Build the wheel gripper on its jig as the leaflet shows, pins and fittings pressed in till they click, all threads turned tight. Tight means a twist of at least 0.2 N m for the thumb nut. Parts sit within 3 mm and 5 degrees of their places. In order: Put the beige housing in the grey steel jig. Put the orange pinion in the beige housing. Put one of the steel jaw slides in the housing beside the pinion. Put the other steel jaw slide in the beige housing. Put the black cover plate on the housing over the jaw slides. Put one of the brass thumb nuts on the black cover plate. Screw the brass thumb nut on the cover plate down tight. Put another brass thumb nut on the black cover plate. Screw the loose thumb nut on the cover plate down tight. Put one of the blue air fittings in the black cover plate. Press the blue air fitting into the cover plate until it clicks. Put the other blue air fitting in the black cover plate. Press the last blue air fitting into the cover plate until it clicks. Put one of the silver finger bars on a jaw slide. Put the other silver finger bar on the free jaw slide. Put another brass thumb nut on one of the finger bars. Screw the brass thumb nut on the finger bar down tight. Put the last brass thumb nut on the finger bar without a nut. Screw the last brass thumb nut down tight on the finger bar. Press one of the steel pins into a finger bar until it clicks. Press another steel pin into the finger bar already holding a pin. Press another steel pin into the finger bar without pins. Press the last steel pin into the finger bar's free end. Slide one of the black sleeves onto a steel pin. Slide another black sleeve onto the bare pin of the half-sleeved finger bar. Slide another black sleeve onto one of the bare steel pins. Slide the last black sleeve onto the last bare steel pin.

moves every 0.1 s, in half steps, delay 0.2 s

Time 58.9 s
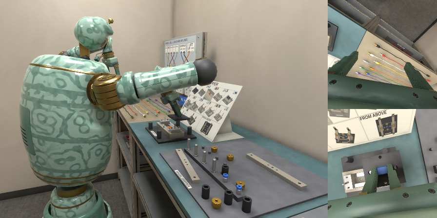C514 R512570507541590515535500406023e529511439 L421534572515598513434500575110e347502581

R481544521
R494542506
R498524499
hold
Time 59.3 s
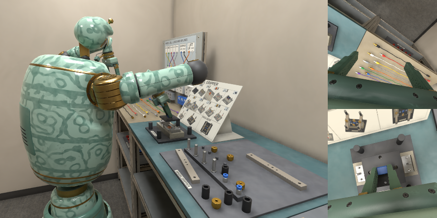C514 R506578513541590515534500406023e527516449 L421534572515598513434500575110e347502581

hold
hold
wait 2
R501498498
hold
